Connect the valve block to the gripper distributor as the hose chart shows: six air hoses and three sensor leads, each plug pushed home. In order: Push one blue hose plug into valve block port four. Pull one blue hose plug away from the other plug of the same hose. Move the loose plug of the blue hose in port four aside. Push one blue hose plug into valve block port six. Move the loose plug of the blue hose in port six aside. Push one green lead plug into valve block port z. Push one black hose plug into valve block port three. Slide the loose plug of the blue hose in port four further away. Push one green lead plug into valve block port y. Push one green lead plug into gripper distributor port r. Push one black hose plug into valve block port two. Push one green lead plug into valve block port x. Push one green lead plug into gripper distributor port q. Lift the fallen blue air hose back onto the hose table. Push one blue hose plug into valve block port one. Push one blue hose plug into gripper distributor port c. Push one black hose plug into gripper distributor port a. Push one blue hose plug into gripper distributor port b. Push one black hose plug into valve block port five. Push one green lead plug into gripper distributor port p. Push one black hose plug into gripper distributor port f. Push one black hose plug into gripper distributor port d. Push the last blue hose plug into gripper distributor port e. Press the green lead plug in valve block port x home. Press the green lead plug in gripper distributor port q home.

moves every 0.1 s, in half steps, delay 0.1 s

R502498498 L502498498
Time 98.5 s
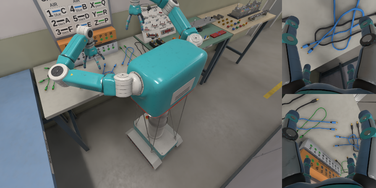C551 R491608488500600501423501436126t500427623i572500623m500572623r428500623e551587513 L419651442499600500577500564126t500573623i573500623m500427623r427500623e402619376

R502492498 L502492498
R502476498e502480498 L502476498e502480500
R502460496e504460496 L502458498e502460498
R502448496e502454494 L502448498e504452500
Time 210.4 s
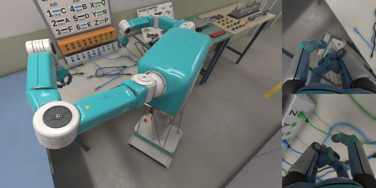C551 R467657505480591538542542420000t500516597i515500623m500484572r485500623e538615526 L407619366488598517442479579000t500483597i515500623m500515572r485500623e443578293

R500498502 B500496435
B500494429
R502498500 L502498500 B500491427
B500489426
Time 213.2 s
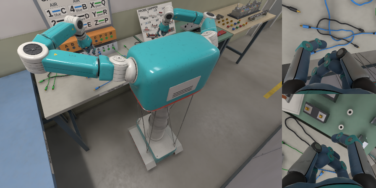C551 R547643527490594534525535410000t500517597i515500623m500484572r485500623e622607506 L419633446508596527528471591000t500483597i515500623m500516572r485500623e399581360

R596432497490458495500 L558558544512554495500
R594432499490458495500 L556558546510554493500
R594432497489458493500 L558556544509554491500e495536563
R592436493491462493500m500499506 L559556542509554491500e499538566
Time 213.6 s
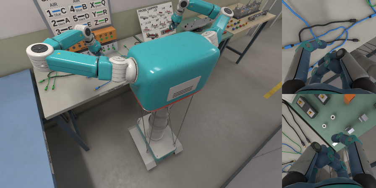C551 R570627527485597521557526422000t500516597i515500623m500484572r485500623e645594493 L434647457527593527564462567000t500483597i515500623m500516572r485500623e397590375

R586444493492466495500 L557556542509554491500
R568464497496478496500 L555558542507554491500
R546484496498490498500 L555560542505554490500
R524496496 L555564540505550492500
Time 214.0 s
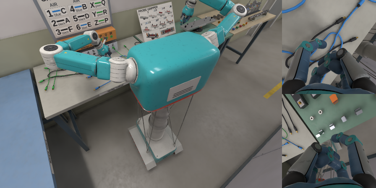C551 R585619526485598515570521432000t500516597i515500623m500484572r485500623e654588484 L446661466543589517582454534000t500483597i515500623m500516572r485500623e398602391

L551566534503542492500
L538564521502526496500
L525558510502512498500
L516542503
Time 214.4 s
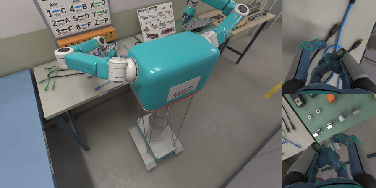C551 R586620526485598514571521432000t500516597i515500623m500484572r485500623e655587483 L454674472549587508585450515000t500483596i515500623m500515572r485500623e402611401

L510526499
L504512500
hold
hold
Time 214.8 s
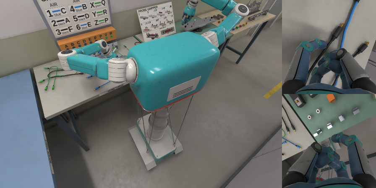C551 R586620526485598514570521432000t500516597i515500623m500484572r485500623e655587483 L456679472549587508585450514000t500483597i515500623m500516572r485500623e404616403

hold
L508500499500502500500
L514502503500506500500
L518504505500506500500
L522506504500506500500
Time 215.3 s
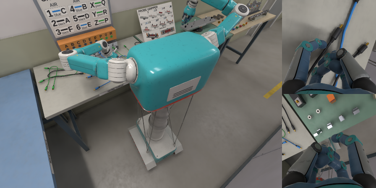C551 R586620526485598514570521432000t500517597i515500623m500484572r485500623e655587483 L458680472549587507586450513000t500483596i515500623m500516572r485500623e404616404

L524506504500508500500
L522506504500508500500
L520508504500506500500
L520510504500504500500
